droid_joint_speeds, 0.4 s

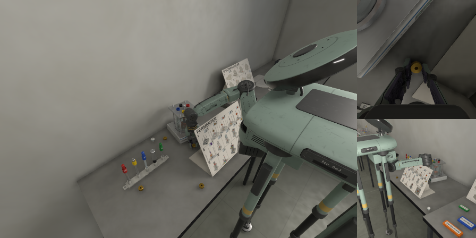R joints 58 106 -99 130 101 -78 125, 574 21 25, -8 -5 -100, -83 -55 10, 25. Torso joints 614. Base. Camera 31 601 862, 61 -51 -61, -67 -74 -4

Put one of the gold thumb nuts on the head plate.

[0.01, 0.01, 0.02, 0.00, 0.02, -0.01, 0.00, 0.91, 0.000, 0.000, 0.000, 0.000]
